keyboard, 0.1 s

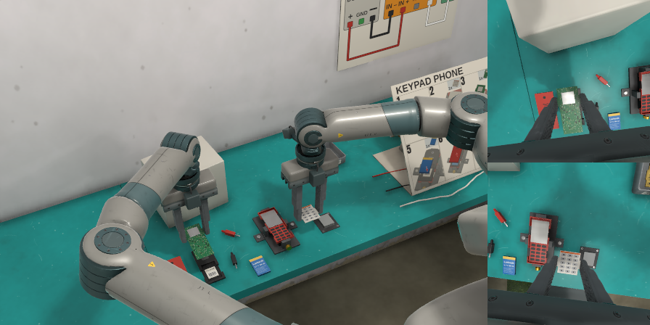R 101 1029 1002, -1 100 -1, 92 1 40, 48. L -180 1020 938, 0 100 0, 91 0 41, 48. Camera 1097, -4 65 76, 100 6 0

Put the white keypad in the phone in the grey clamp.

R> a14 f5 s7 j1 x2 L> x4
